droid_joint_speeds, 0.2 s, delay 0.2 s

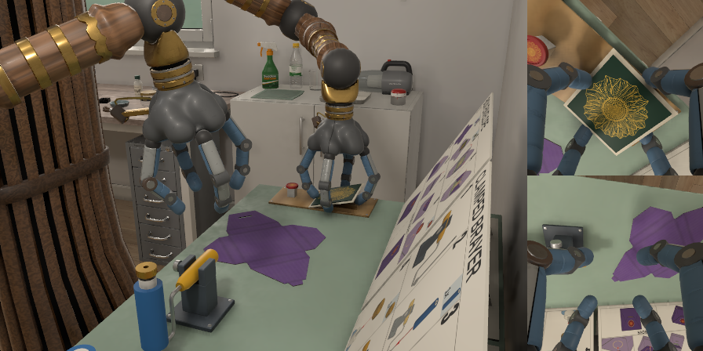R joints 66 57 -91 128 63 -97 0, 550 -197 165, 10 18 -98, 52 83 21, 80, tips 0 -50 179, 50 0 179, 0 50 179, -50 0 179. L joints 50 65 -104 103 62 -83 -29, 620 199 23, 0 0 -100, -5 100 0, 97, tips 0 58 179, 52 0 177, 0 -58 178, -49 0 177. Torso joints 416. Base. Camera 1005 -828 475, -46 82 -35, 88 48 -2

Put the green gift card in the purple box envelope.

[0.00, 0.00, 0.00, 0.00, 0.00, 0.00, 0.00, 0.59, 0.000, 0.000, 0.000, 0.000, 0.000, 0.000, 0.000, 0.000, 0.000, 0.000, 0.000, 0.000, 0.00, 0.00, 0.00, 0.00, 0.00, 0.00, 0.00, 0.58, 0.000, 0.028, 0.007, 0.024, 0.000, 0.008, 0.000, -0.045, 0.013, -0.045, 0.000, 0.010, 0.000, 0.000, 0.000, 0.00]
